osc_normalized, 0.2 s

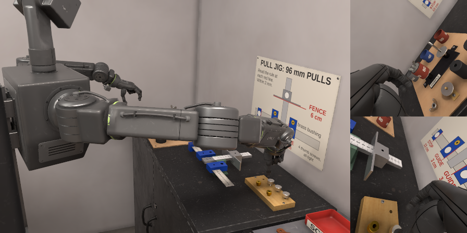R 646 -323 71, 6 -1 -100, 79 62 4, 21, tips 13 16 104, 12 63 106, 5 36 62, -8 34 55, -18 33 50. L 513 378 161, 32 12 -94, -90 36 -26, 53, tips 12 -6 104, 20 -72 105, 5 -72 106, -8 -34 56, -18 -33 50. Base. Camera -132 -866 561, 55 77 -33, 81 -58 2

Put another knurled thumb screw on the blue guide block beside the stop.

[0.008, -0.035, -0.061, 0.000, 0.032, 0.036, 0.47, 0.000, 0.000, 0.000, 0.000, 0.000, 0.000, 0.000, 0.000, 0.000, 0.000, 0.000, 0.000, 0.000, 0.000, 0.000, 0.000, 0.000, 0.000, 0.000, 0.000, 0.000, -0.33, 0.000, 0.000, 0.000, 0.000, 0.000, 0.000, 0.000, 0.000, 0.000, 0.000, 0.000, 0.000, 0.000, 0.000, 0.000, 0.000, 0.000, 0.000]
